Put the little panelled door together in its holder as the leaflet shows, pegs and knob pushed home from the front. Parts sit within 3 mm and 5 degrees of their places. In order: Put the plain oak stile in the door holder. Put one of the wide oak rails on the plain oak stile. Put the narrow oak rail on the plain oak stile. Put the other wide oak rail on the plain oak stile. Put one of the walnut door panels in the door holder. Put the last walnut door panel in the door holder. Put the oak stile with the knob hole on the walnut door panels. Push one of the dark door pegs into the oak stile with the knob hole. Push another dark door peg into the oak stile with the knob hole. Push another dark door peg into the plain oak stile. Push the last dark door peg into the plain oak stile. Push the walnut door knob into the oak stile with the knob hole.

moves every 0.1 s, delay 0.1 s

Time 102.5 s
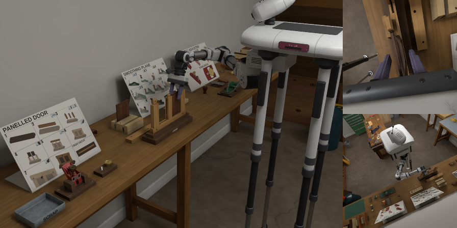C524 R504691727481594471416499555042e578650808

R499478500
R500473499
R496473500
R489475500499500501500
R478481500
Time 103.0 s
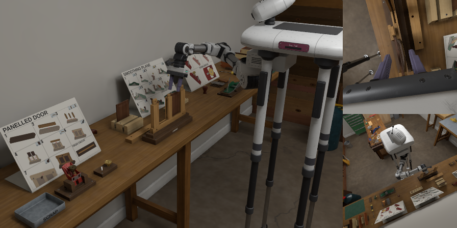C524 R502678728480594472417499555042e576643806

R465489500498500501500
R455496500497500502500
R448500501496500503500
R445501501495500503500
R444503501495500504500
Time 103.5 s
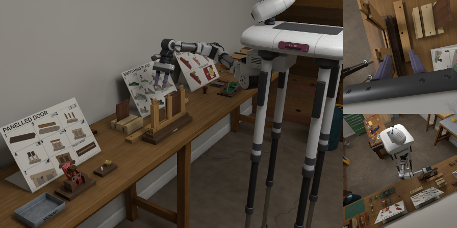C524 R477675727478591466416500555042e561644799

R444506501495500504500
R445509501495500504500
R445511500495500504500
R445512500496501504500
R449513501496501504500
